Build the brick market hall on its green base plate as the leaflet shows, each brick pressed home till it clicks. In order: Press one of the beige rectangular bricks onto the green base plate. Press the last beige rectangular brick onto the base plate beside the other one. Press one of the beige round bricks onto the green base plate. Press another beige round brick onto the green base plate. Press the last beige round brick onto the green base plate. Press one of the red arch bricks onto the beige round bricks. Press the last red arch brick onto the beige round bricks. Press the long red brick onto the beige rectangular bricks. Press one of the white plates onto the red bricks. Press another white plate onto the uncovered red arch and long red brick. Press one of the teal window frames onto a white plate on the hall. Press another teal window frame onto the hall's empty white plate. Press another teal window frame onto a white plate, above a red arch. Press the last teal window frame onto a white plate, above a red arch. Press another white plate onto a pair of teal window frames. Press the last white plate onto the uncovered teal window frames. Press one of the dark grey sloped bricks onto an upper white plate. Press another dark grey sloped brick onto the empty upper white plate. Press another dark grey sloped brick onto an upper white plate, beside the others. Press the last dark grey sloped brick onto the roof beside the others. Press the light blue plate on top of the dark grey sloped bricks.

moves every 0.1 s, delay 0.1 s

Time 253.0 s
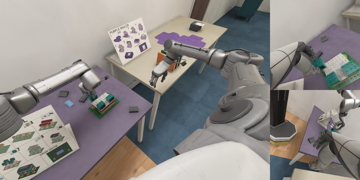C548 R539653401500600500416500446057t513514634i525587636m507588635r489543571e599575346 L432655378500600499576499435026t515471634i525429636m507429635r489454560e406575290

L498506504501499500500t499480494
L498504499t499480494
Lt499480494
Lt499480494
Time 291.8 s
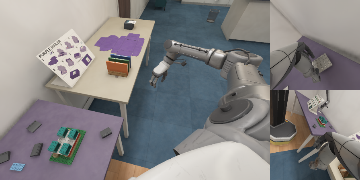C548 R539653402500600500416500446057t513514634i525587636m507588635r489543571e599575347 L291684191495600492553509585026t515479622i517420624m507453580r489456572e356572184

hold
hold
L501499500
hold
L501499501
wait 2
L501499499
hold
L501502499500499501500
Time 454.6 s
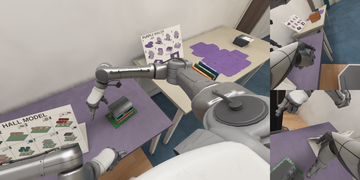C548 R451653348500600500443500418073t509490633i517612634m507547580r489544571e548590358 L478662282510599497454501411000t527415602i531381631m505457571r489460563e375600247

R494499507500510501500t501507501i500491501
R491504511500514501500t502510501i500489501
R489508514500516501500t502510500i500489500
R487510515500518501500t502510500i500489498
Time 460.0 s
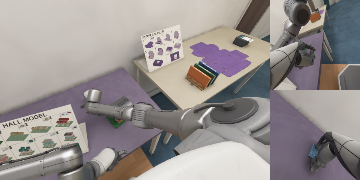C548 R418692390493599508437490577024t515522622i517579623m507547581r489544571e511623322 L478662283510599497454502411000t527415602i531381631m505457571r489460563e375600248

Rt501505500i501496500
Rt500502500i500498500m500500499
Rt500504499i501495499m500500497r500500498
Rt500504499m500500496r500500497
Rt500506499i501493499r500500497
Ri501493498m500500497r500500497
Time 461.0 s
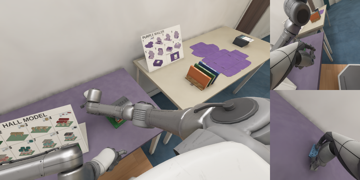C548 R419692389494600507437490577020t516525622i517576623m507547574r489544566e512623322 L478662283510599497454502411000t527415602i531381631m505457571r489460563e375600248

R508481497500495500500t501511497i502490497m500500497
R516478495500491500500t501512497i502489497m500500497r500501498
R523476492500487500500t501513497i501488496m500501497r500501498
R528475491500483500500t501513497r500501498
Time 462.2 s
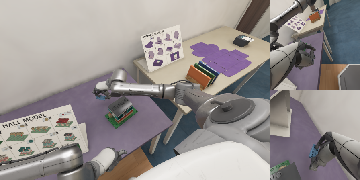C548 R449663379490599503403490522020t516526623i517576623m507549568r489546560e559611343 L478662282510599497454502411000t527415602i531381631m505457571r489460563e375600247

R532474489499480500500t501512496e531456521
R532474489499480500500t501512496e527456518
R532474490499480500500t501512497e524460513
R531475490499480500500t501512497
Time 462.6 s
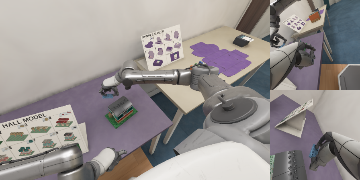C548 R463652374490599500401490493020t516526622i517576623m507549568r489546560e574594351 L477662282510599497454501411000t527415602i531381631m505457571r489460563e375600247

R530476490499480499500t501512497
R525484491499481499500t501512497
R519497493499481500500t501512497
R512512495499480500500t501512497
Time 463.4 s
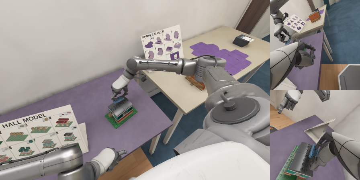C548 R477655370492599494420490441020t516526623i517576623m507549568r489546560e577585354 L477662282510599497454501411000t527415602i531381631m505457571r489460563e375600247

R500508499500492500500t501513497
R500503499500496500500t501513496
R500500499t501512496
Rt501512496
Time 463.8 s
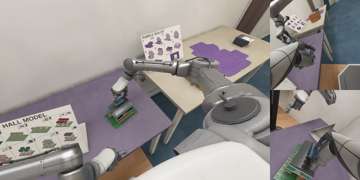C548 R477658370492599493427490433020t516526623i517576623m507549568r489546560e572588355 L477662282510599497454501411000t527415602i531381631m505457571r489460563e375600247

Rt501512497
Rt501512497
Rt501512497
Rt501512497
Rt501512497
Rt501512497
Rt501512497
Rt501512497
R499499498t501512497
Rt501513496
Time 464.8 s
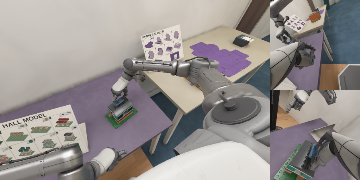C548 R477658370493599493427490433020t516526623i517576623m507549568r489546560e572588355 L477662282510599497454501411000t527415602i531381631m505457571r489460563e375600247

Rt501513496
Rt501512497
Rt501512497
R500499498501500500500t501512497
R502501497t501512497
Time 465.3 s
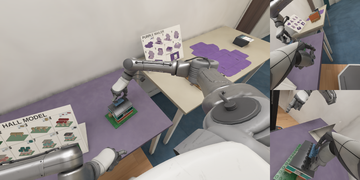C548 R477658370493599493427490433020t516526622i517576623m507549568r489546560e572588355 L477662282510599497454501411000t527415602i531381631m505457571r489460563e375600247

R504503496502500500500t501512497
R504507496t501512497
R503510497t501513496
R501508498t501513496
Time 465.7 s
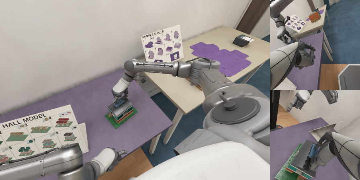C548 R478660369493600495427491433020t516526623i517576623m507549568r489546560e573589354 L477662282510599497454501411000t527415602i531381631m505457571r489460563e375600247

R500504498t501512496
R500502498t501512497
Rt501513497
Rt501513497
Rt501513497
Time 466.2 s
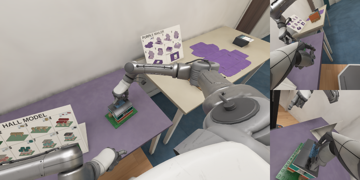C548 R478662369492600495427491433020t516526622i517576623m507549568r489546560e573590354 L477662283510599497454501411000t527415602i531381631m505457571r489460563e375600247

Rt501513497
Rt501513497
Rt501513497
Rt501513497
Rt501513497
Rt501513497
R501501499500501499500t501513497
Rt501513497
R502501499t501513497
Rt501513497
Rt501513497
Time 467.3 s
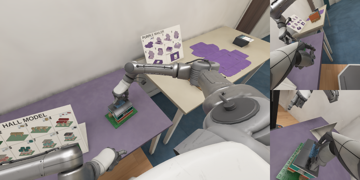C548 R479662369493600495426491433020t516525622i517576623m507549568r489546560e573590354 L477662283510599497454501411000t527415602i531381631m505457571r489460563e375600247

Rt501513497
Rt501513497
Rt501513496
Rt501513496
Rt501513496
Rt501513497
Rt500509498i501491498
Rt500503499i500497499
Rt500499500i500501500
hold
Rt500498500i500501500
Ri500501500
Rt500497500i500503500
hold
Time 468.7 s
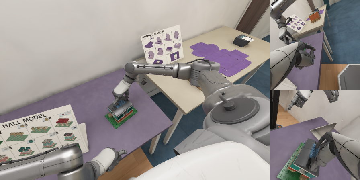C548 R479662369493600495426491433023t515524622i517578623m507549568r489546560e574590353 L477662282510599497454501411000t527415602i531381631m505457571r489460563e375600247

R500499498i500503500
R500495498
R500491499i499502501
R500487501502500499500t500499500i500500501m500499503r500499503
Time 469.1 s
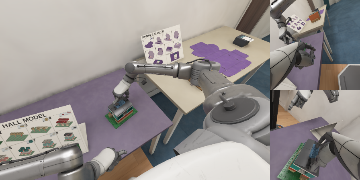C548 R479662368493600495426491433026t515522622i517581623m507549568r489546560e574590353 L477662282510599497454501411000t527415602i531381631m505457571r489460563e375600247

R499486504503500497500m500499507r500499506
R499489506503500495500i500499500m500498508r500497507
R500495506503500495500i500499500m500499508r500498507
R500498504503500497500m500500506r500499505
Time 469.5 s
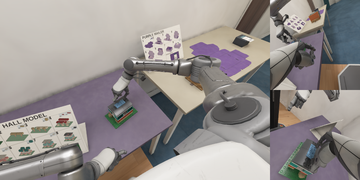C548 R479657371498600499426498433026t515521622i517580624m507547575r489544567e573586355 L477662282510599497454501411000t527415602i531381631m505457571r489460563e375600247

hold
hold
R500499498r500500501
hold
hold
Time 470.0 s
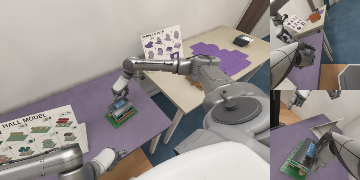C548 R480657372500600501426500433026t515521622i517580624m507547580r489543571e573585356 L477662282510599497454501411000t527415602i531381631m505457571r489460563e375600247

hold
R499500498
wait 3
Rt500503501i500504501m500500502
Rt502517504i500519504m499499516r500499507
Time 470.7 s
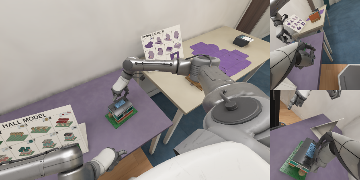C548 R479657372500600501426500433026t515521622i517580624m507547580r489543571e573586355 L477662282510599497454501411000t527415602i531381631m505457571r489460563e375600247

Rt508547501i502546500m497531549r498509536
Rt513569487i506563486m497587548r495553558
Rt513565476i508550481m499611517r492601535
Rt509541478i509526485m501586487r492604498
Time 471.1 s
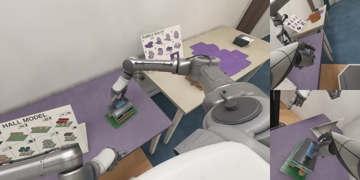C548 R479657372500600501426500433026t523574623i520635620m503599637r485568623e573586355 L477662282510599497454501411000t527415602i531381631m505457571r489460563e375600247

Ri507510491m501538480r497566475
Rt501504496i504497503m500507494
Rt499495504i500459519m500473515r501495504
Rt497485507i496408504m501414513r504442524
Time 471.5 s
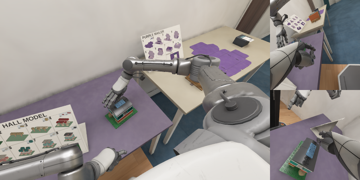C548 R479657372500600501426500433035t530602604i528648611m504659617r481655606e572586355 L477662282510599497454501411000t527415602i531381631m505457571r489460563e375600247

Rt496478506i494403460m501388471r507394499
Rt496479502i496438441m501415441r508399454
Rt498487499i496455442m500465444r503441437
Rt499495500r500486458
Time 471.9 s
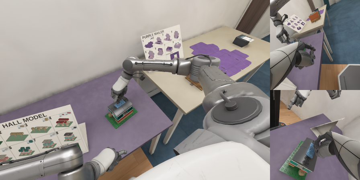C548 R479657372500600501426500433000t526578607i525575623m506543588r488543593e573586355 L477662282510599497454501411000t527415602i531381631m505457571r489460563e375600247

Rt499496504i497474451m500500493r501500487
Rt499497506i498477455r500501494
R500501499t499497506m500500497r501501495
R500504499t499498507r500501496
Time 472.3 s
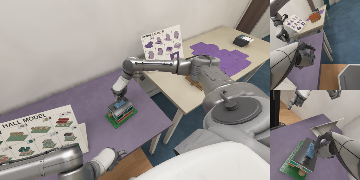C548 R479657372500600501426500433000t525573602i525568615m505543574r489540566e573585356 L477662282510599497454501411000t527415602i531381631m505457571r489460563e375600247

R500509498t499498507i498479455
R500513498500501500500i498481456m500500497
R500515499t499499507
R501514499t499500506i498483457
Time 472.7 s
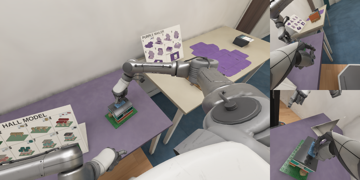C548 R479662372500600500425500434000t525571601i524564614m505542571r489541563e572588355 L477662282510599497454501411000t527415602i531381631m505457571r489460563e375600247

R501513498t499498508m501501498
R501515498500500499500t499497509i498485457e493505500
R501517499t499497509i498487454
R502516499t499499508i499489452
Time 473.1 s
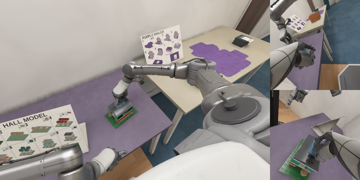C548 R479665373499600499425499434000t525569599i525562612m506543569r489541563e570590355 L477662283510599497454502411000t527415602i531381631m505457571r489460563e375600248

R502517499t498496510i499490450
Rt499499509i499490449
Rt499498508i499490449
Rt499499507
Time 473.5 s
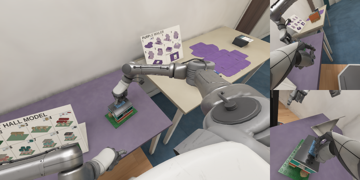C548 R478666373498600498425497434000t525568596i524562610m506544569r489541563e569590356 L477662283510599497454502411000t527415602i531381631m505457571r489460563e374600249

hold
Rt499498509i499491451
Rt499498509i499492452
Rt499497509
Rt498495512
R505513500t499499511i499493453
R505512500t498498512
R505509500t499499509
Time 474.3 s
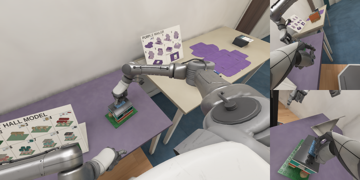C548 R478666373499600498425498434000t525567593i524561608m506544569r489541563e569590356 L477662283510599497454502411000t527415602i531381631m505457571r489460563e375600249

R505505500t498495512
R505499500t499499511
R506491500t499498511i500493454
R508481501t499499509
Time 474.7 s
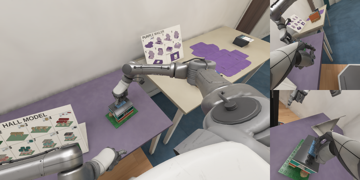C548 R479665372500600499425499434000t525567594i524560608m506544569r489541563e570589355 L477662283510599497454501411000t527415602i531381631m505457571r489460563e375600247

R511472503t499498509i499492460
R517467506t499499510i500492465
R522464508t499498511i500492466
R526462510t499498509
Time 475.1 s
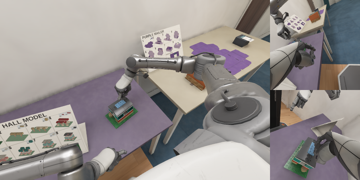C548 R485653374500600500425500434000t525566594i524559608m506544569r489541563e576583355 L478662282510599497454501411000t527415602i531381631m505457571r489460563e375600247

R529461511t499499511
R527464511t499499509e519474499
R523468509t499500510
R517476506t499499509
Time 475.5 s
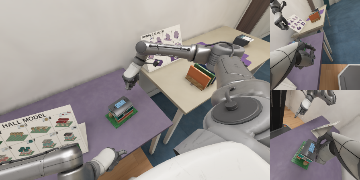C548 R497637379500600501425500434000t525566594i524559608m506544569r489541563e586572355 L477662282510599497454501411000t527415602i531381631m505457571r489460563e375600247

R511484504t499500510
R506492502t499499508
R502497500t498496511
hold
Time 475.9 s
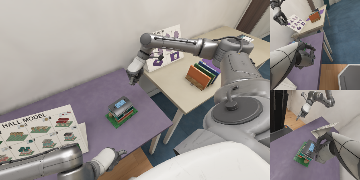C548 R501632381500600500425500434000t525566594i524560609m506544569r489541563e590567354 L477662282510599497454501411000t527415602i531381631m505457571r489460563e375600247

Rt499500508
hold
Rt499499509
Rt498497511
Rt499500510
Rt499499511
Rt499498511i499489473m500500501
Rt496487521i499490494m499496510r500500501
Rt490459535i500504521m499510544r500501503
Rt486434536i503536529m500545563r500501505
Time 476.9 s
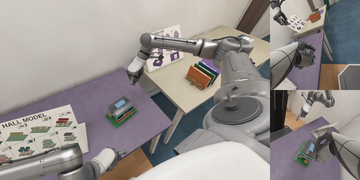C548 R501632381500600500425500434000t525566595i524560610m506543571r489541563e590567354 L477662282510599497454501411000t527415602i531381631m505457571r489460563e375600247

Rt485425526i505555517m501569553r500502506
Rt491447506i502545503m501560525
Rt496475498i499522496m501532504r500502504
Rt499492499i498506498m501512499r500501502
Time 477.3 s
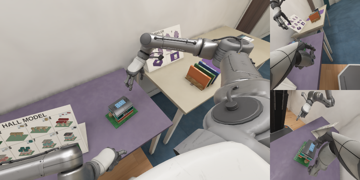C548 R501632381500600500425500434093t510495631i528608636m506601636r489542569e590567354 L477662282510599497454501411000t527415602i531381631m505457571r489460563e375600247

Rt500498501
hold
Rt500501501i500502499
Rt500502501
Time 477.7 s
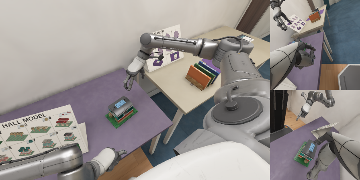C548 R501632381500600500425500434104t509487631i526611635m507613635r489543571e590567354 L477662282510599497454501411000t527415602i531381631m505457571r489460563e375600247

Rt500501501i500503499
Rt500501501
hold
Ri500502499
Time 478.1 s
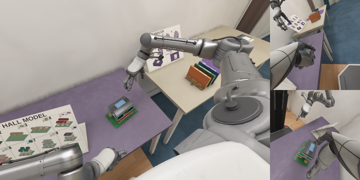C548 R501632381500600500425500434104t509489632i526611635m507613635r489543571e590567354 L477662282510599497454501411000t527415602i531381631m505457571r489460563e375600247

Rt500501501
Lt498505507i499501500m500501502
Lt493528526i497503502m500500521r500499501
Lt487557534i496505503m500476553r500499504
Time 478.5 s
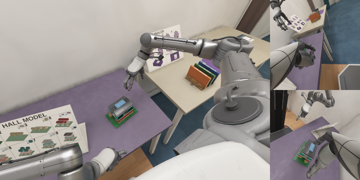C548 R501632381500600500425500434104t509489633i525608636m507613635r489543571e590567354 L477662282510599497454501411000t527417605i531382631m505457572r489460563e375600247

Lt484582525i495506504m501443561r500499505
Li497504502m501433543r500499505
Lt493543498m501451514r500498504
Lt497519496m501477500r500498504
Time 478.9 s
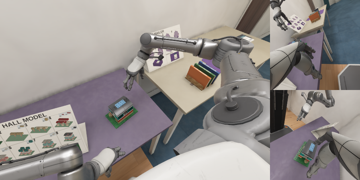C548 R501632381500600500425500434104t509490633i525608636m507613635r489543571e590567354 L477662282510599497454501411086t511497636i526387635m506401636r489458568e375600247

Lm501492499
hold
hold
hold
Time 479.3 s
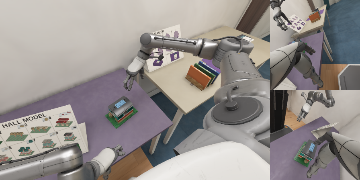C548 R501632381500600500425500434104t509490633i525608636m507613635r489543571e590567354 L477662282510599497454501411104t509510633i526387635m507388635r489457572e375600247

hold
hold
hold
hold
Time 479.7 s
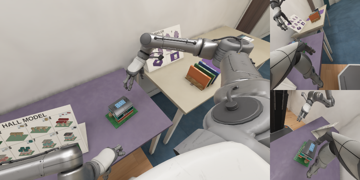C548 R501632381500600500425500434104t509490633i525608636m507613635r489543571e590567354 L477662282510599497454501411104t509510633i526387635m507388635r489457572e375600247

hold
hold
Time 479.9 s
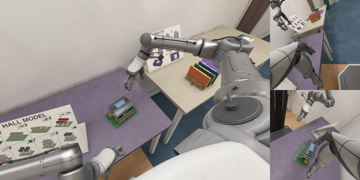C548 R501632381500600500425500434104t509490633i525608636m507613635r489543571e590567354 L477662282510599497454501411104t509510633i526387635m507388635r489457572e375600247

hold
hold
hold
hold
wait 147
done
